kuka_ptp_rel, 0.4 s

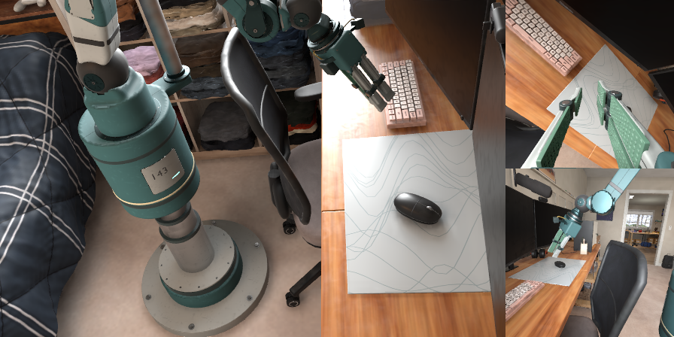R joints -40 16 146 1 60 131, 584 470 184, 38 34 -86, 93 -10 36, 35. Torso joints 170. Camera 1272 -291 1008, -63 33 -70, 62 76 -20

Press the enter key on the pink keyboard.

PTP_REL {A1 -6.61, A2 8.27, A3 2.98, A4 -6.43, A5 1.95, A6 6.28}
